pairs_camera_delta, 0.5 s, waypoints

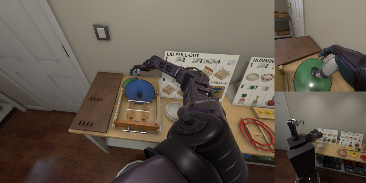R -26 -104 768, -43 74 52, -52 -67 53, 45, tips 12 11 104, 20 68 106, 5 68 105, -9 33 55, -18 33 50. Base. Head -40 51. Camera 629, 0 -62 -78

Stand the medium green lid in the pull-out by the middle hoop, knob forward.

position x=-5 y=+39 z=+48 grip=+1 thumb thumb_x=+0 thumb_y=+0 thumb_z=+0 index index_x=+0 index_y=+0 index_z=+0 middle middle_x=+0 middle_y=+0 middle_z=+0 ring ring_x=+0 ring_y=+0 ring_z=+0 little little_x=+0 little_y=+0 little_z=+0 | base forward=+0 left=+0 turn_left=+0.0 | head pan=+0.1 tilt=+0.1
